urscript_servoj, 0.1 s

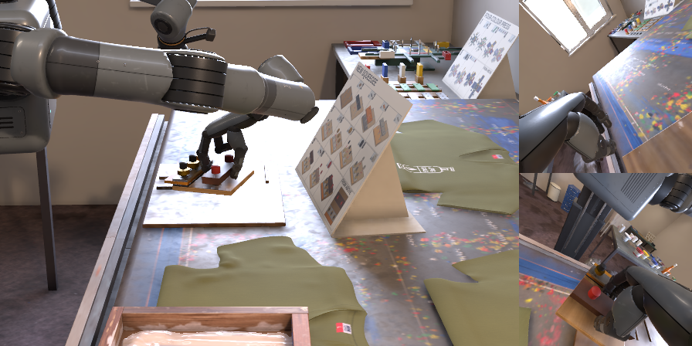R joints 79 39 -87 78 -50 80 73, 446 16 122, -2 4 -100, -87 49 4, 30, tips 16 23 123, 26 69 125, 6 69 124, -13 42 57. L joints 99 110 -104 126 -112 94 -63, 402 410 193, -1 0 -100, -12 -99 0, 21, tips 17 -28 124, 25 -65 125, 6 -65 125, -13 -40 67. Torso joints 693. Base. Camera 242 -1599 657, 16 94 -32, 99 -17 0
servoj([1.3729, 0.6883, -1.5115, 1.3623, -0.8777, 1.3901, 1.2689]) # right
rq_move(176) # right
set_thumb([0.016, 0.023, 0.123]) # right
set_index([0.026, 0.069, 0.125]) # right
set_middle([0.006, 0.069, 0.124]) # right
set_ring([-0.013, 0.042, 0.057]) # right
servoj([1.7247, 1.9168, -1.8094, 2.1951, -1.9497, 1.6435, -1.1024]) # left
rq_move(200) # left
set_thumb([0.017, -0.028, 0.124]) # left
set_index([0.025, -0.065, 0.125]) # left
set_middle([0.006, -0.065, 0.125]) # left
set_ring([-0.013, -0.040, 0.067]) # left
set_torso([0.693])
set_base([0.000, 0.000, 0.0000])

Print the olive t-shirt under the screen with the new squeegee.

servoj([1.3720, 0.6901, -1.5095, 1.3625, -0.8732, 1.3936, 1.2673]) # right
rq_move(216) # right
set_thumb([0.020, 0.054, 0.112]) # right
set_index([0.025, 0.051, 0.119]) # right
set_middle([0.006, 0.053, 0.118]) # right
set_ring([-0.013, 0.043, 0.057]) # right
servoj([1.7250, 1.9175, -1.8091, 2.1972, -1.9497, 1.6447, -1.1010]) # left
rq_move(199) # left
set_ring([-0.013, -0.040, 0.066]) # left
set_base([0.000, 0.000, -0.0113])
